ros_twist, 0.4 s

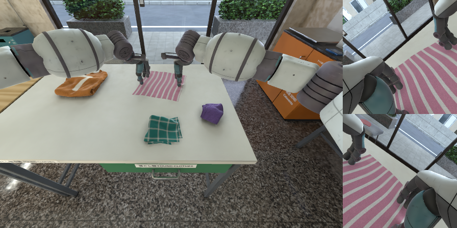R 896 -39 842, -2 1 -100, 100 4 -2, 52, tips 20 21 153, 30 95 155, 6 92 154. L 919 163 837, 1 0 -100, -97 25 -1, 52, tips 21 -22 153, 30 -94 154, 6 -94 155. Base. Head 0 48. Camera 246 0 1271, 67 0 -74, 0 -100 0

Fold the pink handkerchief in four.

right_twist: {linear: {x: -0.008, y: 0.003, z: -0.010}, angular: {x: 0.00, y: 0.00, z: -0.10}}
right_gripper: {position: 0.054}
right_thumb: {thumb_x: 0.002, thumb_y: 0.002, thumb_z: 0.000}
right_index: {index_x: 0.000, index_y: 0.000, index_z: 0.000}
right_middle: {middle_x: 0.000, middle_y: 0.000, middle_z: 0.000}
left_twist: {linear: {x: 0.010, y: -0.007, z: -0.007}, angular: {x: 0.00, y: 0.00, z: -0.10}}
left_gripper: {position: 0.054}
left_thumb: {thumb_x: 0.000, thumb_y: 0.000, thumb_z: 0.000}
left_index: {index_x: 0.000, index_y: 0.000, index_z: 0.000}
left_middle: {middle_x: 0.000, middle_y: 0.000, middle_z: 0.000}
cmd_vel: {linear: {x: 0.000, y: 0.000}, angular: {z: 0.000}}
head: {pan: 0.00, tilt: 0.00}
